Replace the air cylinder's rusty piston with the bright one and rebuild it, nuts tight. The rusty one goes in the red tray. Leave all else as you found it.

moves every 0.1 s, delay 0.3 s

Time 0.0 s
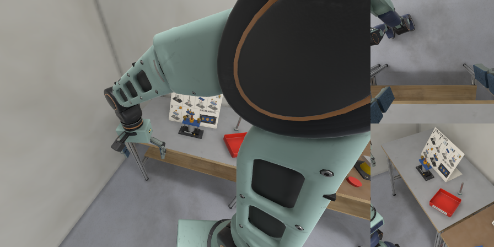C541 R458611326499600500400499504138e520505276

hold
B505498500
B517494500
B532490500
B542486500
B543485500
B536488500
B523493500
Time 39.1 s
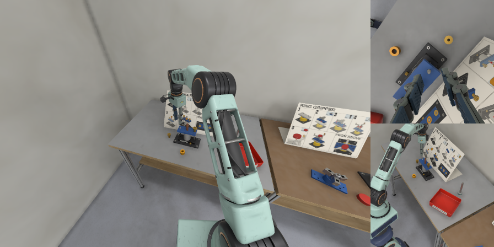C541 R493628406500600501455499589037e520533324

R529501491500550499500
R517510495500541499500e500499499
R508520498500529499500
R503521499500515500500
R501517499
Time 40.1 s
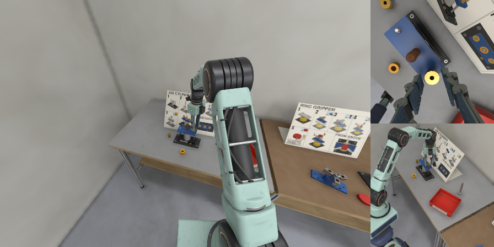C541 R515637399500600500564500577037e522529321

hold
R500500500500500500479
hold
hold
hold
hold
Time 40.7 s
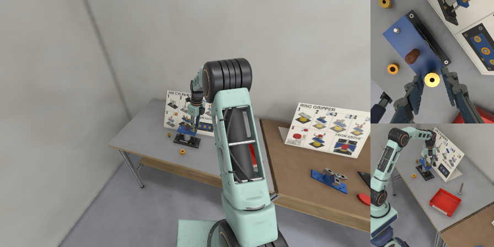C541 R515638399500600500563500577031e522530321

hold
R500500500500497500500
R500500500499478500500
R500500500499458500500
R500500500499450500500
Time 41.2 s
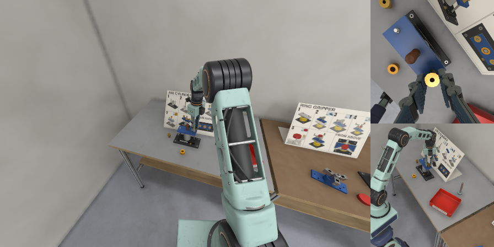C541 R515638399500600500562500578024e522530321

R500500500499448500500
R500500500499447500500
R500500500499448500500
R500500500498448500500
R500500500498448500500
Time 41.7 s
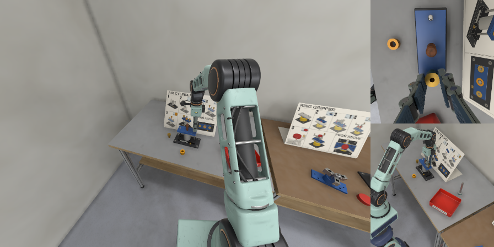C541 R515638399500600501486499599024e529529322

R500500500498449500500
R500500500499448500500e517505504
R500500500499448500500
R500500500499448500500
R500500500499448500500
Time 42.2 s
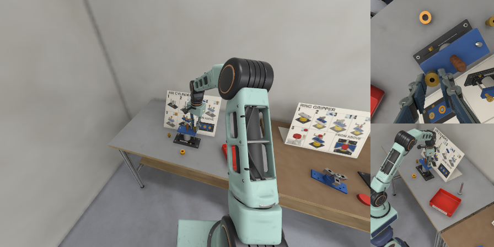C541 R515638399500600501405500533024e537530323

R501500500499448500500
R501500500499448500500
R501500500499448500500
R501500500499448500500
R501500500499449500500e516508505
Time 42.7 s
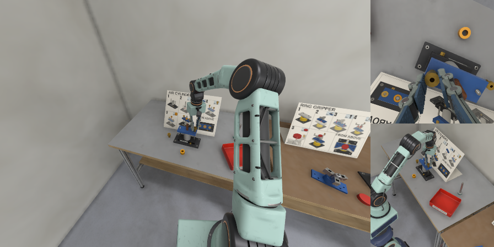C541 R515638399500600501416500446024e544532324

R501500500499448500500
R501500500499448500500
R501500500499449500500
R501500501499448500500
R501500501499447500500e514512505
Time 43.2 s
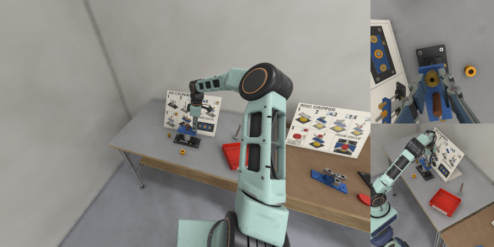C541 R515638399500600501500501400024e552536326

R501500501499448500500
R501500501499449500500
R501500501499452500500
R501500501500470500500
hold
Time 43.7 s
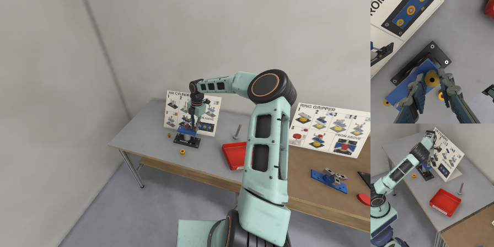C541 R515638399500600500589500454024e559541328

hold
hold
R501500501500500500514
R501500501500500500510
hold
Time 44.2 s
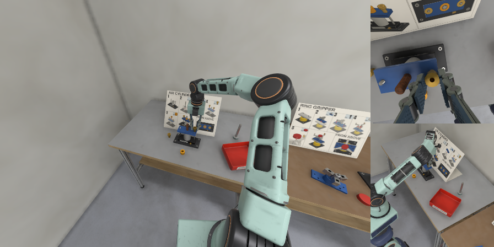C541 R515638399500600500598500479024e561543328

hold
R498500500500512499500
R499500500500533499500e494496499
R500500500500547500500
R500500499500551500500
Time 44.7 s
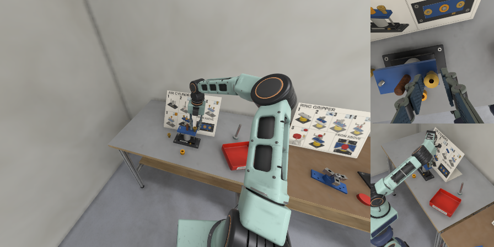C541 R516638399500600500597500477034e560543328

R500500499500551500500
R499500500501550500500
R500500500501551499500
R500500500500551500500
R500499500500551500500
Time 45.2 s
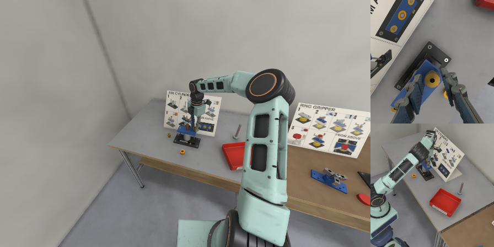C541 R515638399500600500543500410034e554538327

R501499500500551500500
R500500500500551500500e489495498
R500501500500551499500
R500500500500552499500
R499499500501551500500
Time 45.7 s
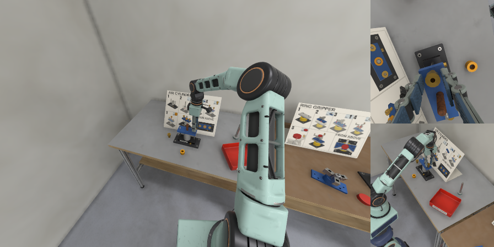C541 R515638399500600500441500419034e547534325

R500500499501551500500
R500500500500551500500
R500500500500551500500
R500500500500552499500e489498498
R500500499500551499500
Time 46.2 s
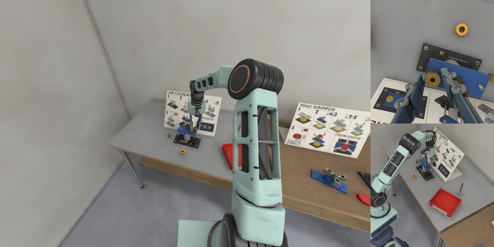C541 R515638399500600500400500505034e538531324

R500500500501551500500
R500500500501551500500
R500500500500551499500
R500500500500551499500
R500500500501551500500
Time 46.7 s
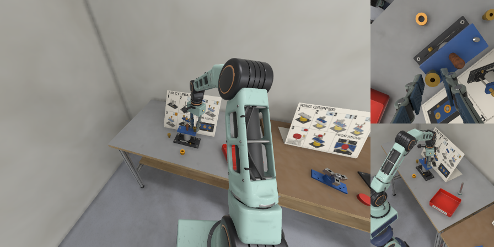C541 R515638399500600500440500580034e532530322

R500500500501551500500
R500500500500551499500
R500500500500551499500
R500500500501551500500e490500498
R500500499501539500500
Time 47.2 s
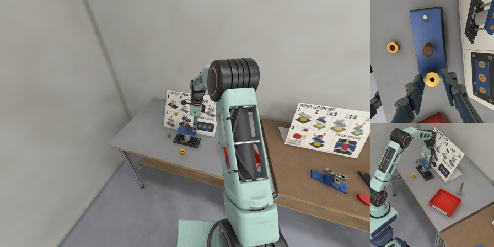C541 R515638399500600500534500594034e523530322

R501500500500518499500
hold
R500500500500500500500
hold
R500500500
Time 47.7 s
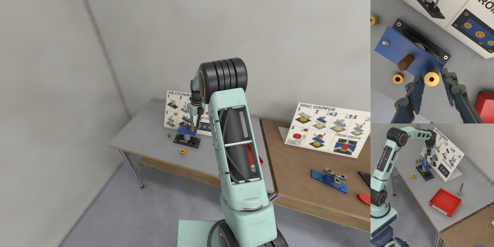C541 R515638399500600500584500554034e520530321

R500500500500499500486
R500500500500498500500
R500500500500486500500
R500500501500466500500
R500500501499453500500
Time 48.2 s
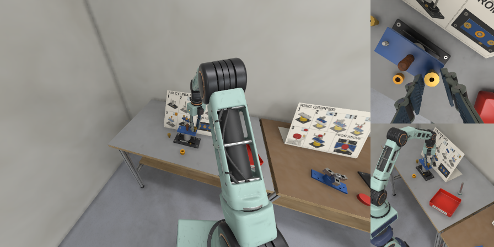C541 R515638399500600500583500555025e520530321

R500500500499450501500
R500500500499449501500
R500500500499449501500
R499500500499449501500
R499500499499449501500
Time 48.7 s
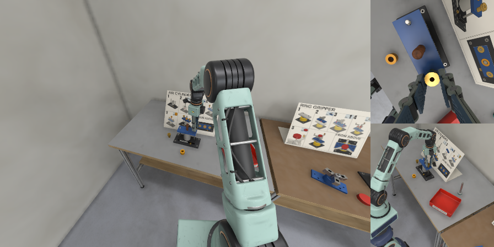C541 R515638399500600500517500599024e525529321

R499500499499449501500e517502503
R499500499499449500500
R500500499499449500500
R500500499499449500500
R500500498498449500500
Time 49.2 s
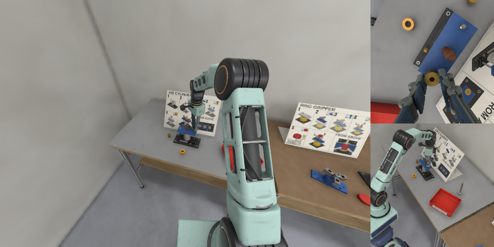C541 R515638399500600501434500575024e533530322

R500500498498450500500
R500500498499449500500
R500500498499449500500e517505504
R501500498499450500500
R501500498498449500500
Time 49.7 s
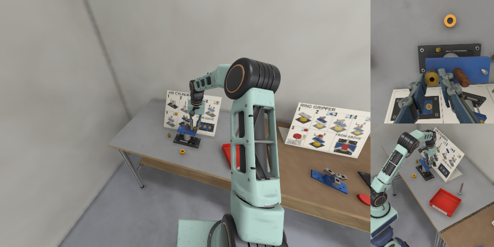C541 R515638399500600501401500487024e540531323

R501500499498449500500
R501500499499449500500
R501500499499449501500
R501500499499449500500
R501500499499449500500
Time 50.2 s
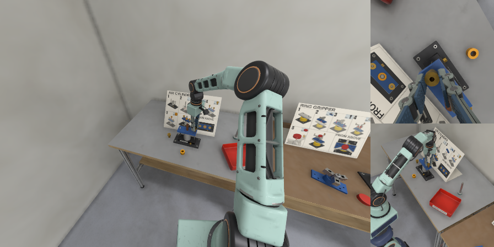C541 R515638399500600501464501407024e548534325

R501500500499449500500e516511504
R501500500499450500500
R501500500500449500500
R501500500500449501500
R501500501499449501500
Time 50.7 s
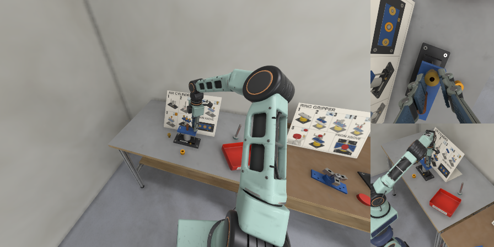C541 R515638399500600500549500413024e556539327

R501500501500461500500
R500500501500481500500
hold
hold
R500500501501501500515
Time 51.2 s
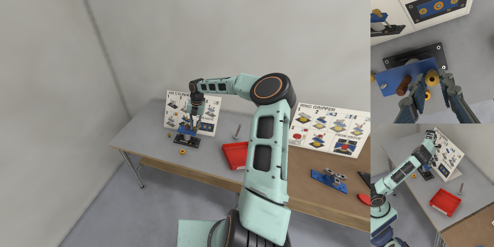C541 R515638399500600500598500479024e561543329

R500500501501501500509
hold
hold
R499500500500504500500
R500500500500522500500
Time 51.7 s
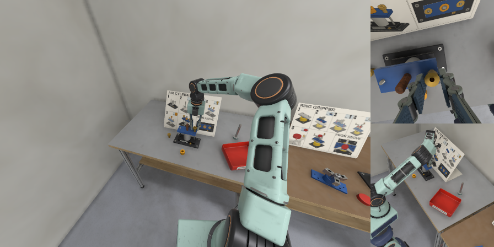C541 R515638399500600500598500479034e561543328

R500500500500541500500e493494498
R500500499500550500500
R500500500500551500500
R499500500500551500500
R500500500500552499500
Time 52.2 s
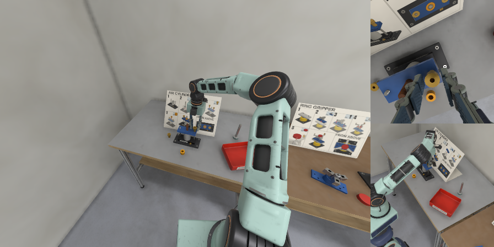C541 R515638399500600500580500440034e558540327

R500500500500551499500
R500500500501551500500
R500500500501551500500e490494497
R500499500500551500500
R500500500500551500500
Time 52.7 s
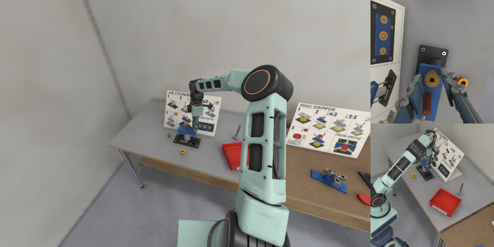C541 R515638399500600500495500400034e550535326

R500500500500551499500
R500500500500551499500
R500500500500551500500
R501500500501551500500
R500500500501551500500
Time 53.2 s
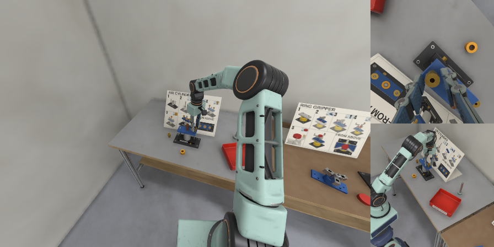C541 R515637399500600500409500458034e542532324

R499500499500551500500
R500500500500551499500e489498499
R501499500500551499500
R500500500500551500500
R500500500501551500500
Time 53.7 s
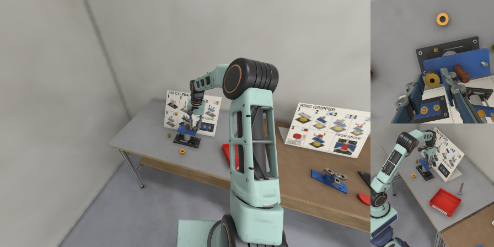C541 R515638399500600500414500552034e535530323

R500500500501551499500
R500500500500551499500
R500500500500548500500
R500500500501529500500
R500500500501510500500
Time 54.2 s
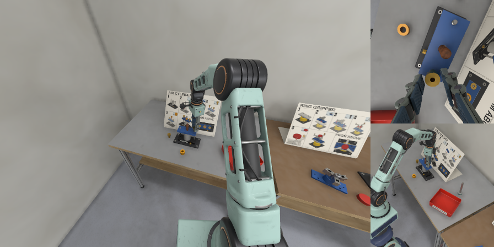C541 R515637399500600500495500600034e527530322

hold
hold
R500500500500498500487
R500500499500493500500
R500500500499476500500
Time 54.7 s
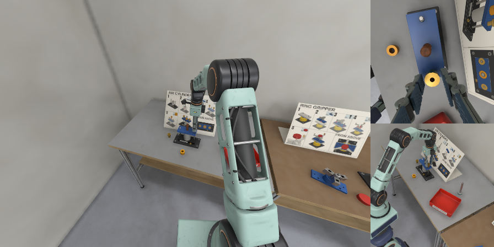C541 R515638399500600500522500598034e525529321

R500500500499459500500
R500500499500450500500
R500500499500449500500e517501502
R500500499499449500495
R500500499499449501500
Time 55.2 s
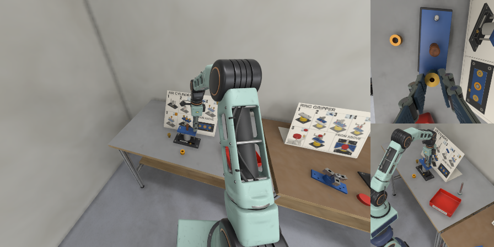C541 R515638399500600500478500597025e529529322

R500500499499448501500
R500500499499449500500
R500500499499449500500
R500499499499449500500
R500499499499449500500
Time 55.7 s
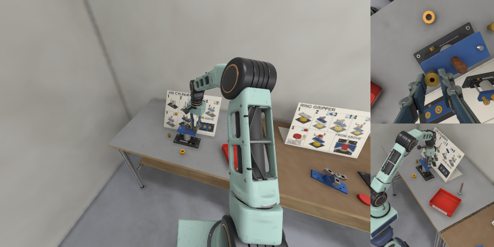C541 R515638399500600501406500535024e537530323

R500499499499449500500
R500499499499450500500
R500499499499449500500e517507504
R500499499499449500500
R501499499499450500500
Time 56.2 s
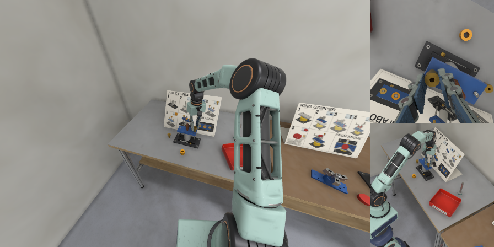C541 R515637399500600501424501435024e544532324

R501499499499449500500
R501499499499449500500
R500499500499449500500
R500499500498448500500
R500499500499450500500e514512505
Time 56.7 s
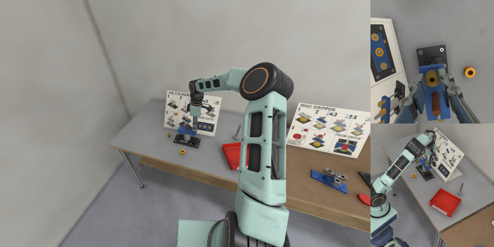C541 R515638399500600501511501401024e552536325

R500499500499449500500
R500499500499449500500
R500499500500453500500
R500499500500471500500
R500499500500490500500
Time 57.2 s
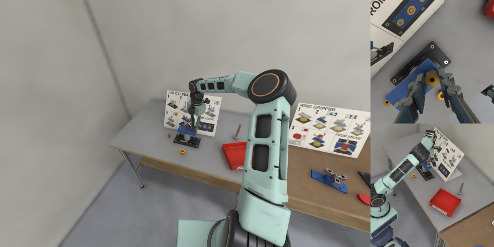C541 R515637399500600500584500446024e559542328

hold
hold
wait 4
R500498500500500500515
R500498500500500500509
R500499499
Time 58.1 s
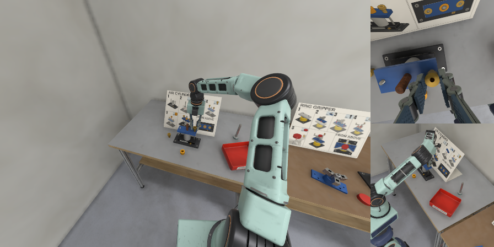C541 R515637399500600500598500479024e560543328

hold
hold
hold
hold
hold
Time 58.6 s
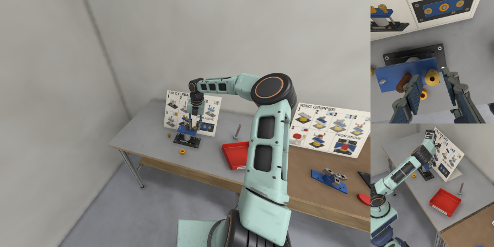C541 R515637399500600500598500479037e560543328

R500500500500511500500
R500500500500532500500
R500500500500547500500e492492497
R500500500501551500500
R500500500501552500500
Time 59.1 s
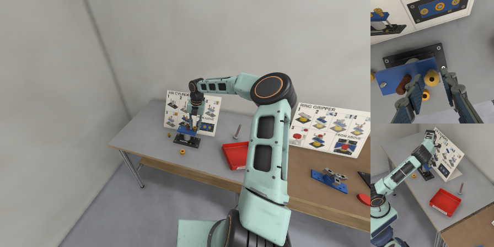C541 R515637399500600500590500457033e559541328

R500500500500552500500
R500499500500551500500
R500499501500550500500
R500500500500551500500
R500500500500551499500e489495498
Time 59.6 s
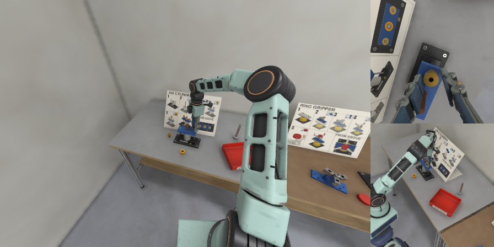C541 R515637399500600500515500401033e552536326

R500500500500552499500
R500500500500551500500
R500500500501551500500
R500500500501551499500
R500500500500551499500
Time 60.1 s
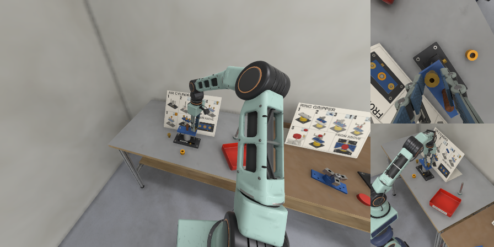C541 R515637399500600500426500433034e545533325

R500500500500551500500
R500500500500551500500
R500500500501551500500
R500500500501552499500e489497497
R501500499500551499500
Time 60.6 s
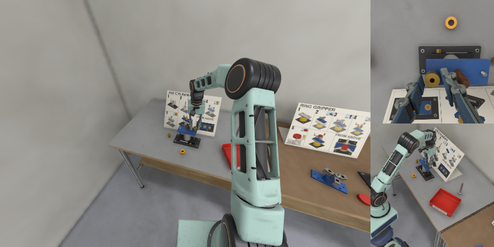C541 R515637399500600500403500524034e537531323

R501500500500551500500
R500500500501551500500
R500500500501550499500
R500500500500551500500
R500500500500539500500
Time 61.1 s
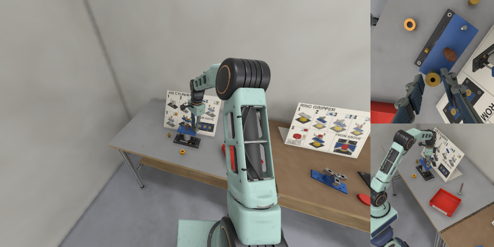C541 R515637399500600500467500594033e530529322

R500500500500518500500
hold
hold
hold
hold
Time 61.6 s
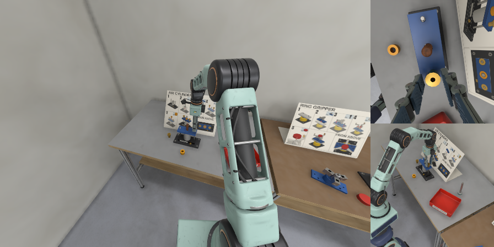C541 R515637399500600500521500598034e526529321

hold
R500501500
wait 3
R500500500500499500487
R500500500500494500500
R500500500500477500500
R500500500500459500500
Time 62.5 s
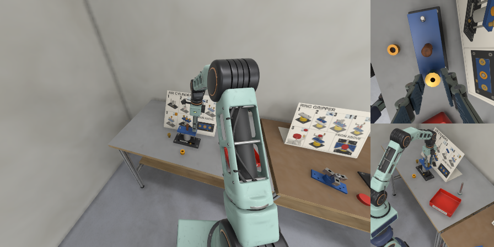C541 R515637399500600500520500598033e526529322

R500499499500450500500
R500499499499448500500
R500499499499449500500e517502503
R500499499499450501500
R500499499499449501500
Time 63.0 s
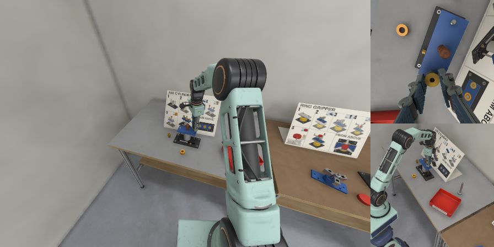C541 R515637399500600500441500581025e531529322

R500498499499448500500
R500498499499449500500
R500498499499450500500
R500498499499449500500
R500498499499448501500
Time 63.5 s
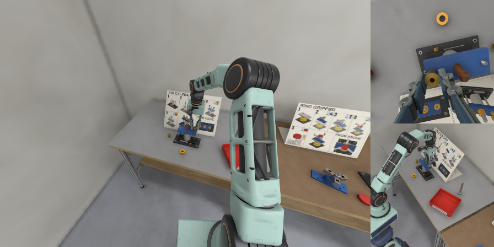C541 R515637399500600500400500506025e539531323

R500497499499449501500
R500497499500450500500e517506502
R500497499500450500500
R500497499499449501500
R500497499499449501500
